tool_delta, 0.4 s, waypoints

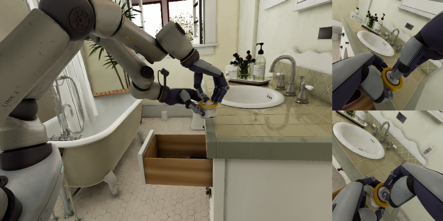R 137 200 675, 4 100 2, 98 -4 21, 17, tips 17 39 134, 24 72 137, 6 72 136, -14 78 134. L 131 234 676, 75 45 -49, -52 -7 -85, 54, tips 4 -16 136, 26 -85 138, 6 -87 139, -11 -28 71. Camera 527, -2 33 94, 100 7 0

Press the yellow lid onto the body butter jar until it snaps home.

R499497515502499500509t500493502i500501500m500503501r500500500 L511499495501502502485t514461490i498520496m500523493r500500500
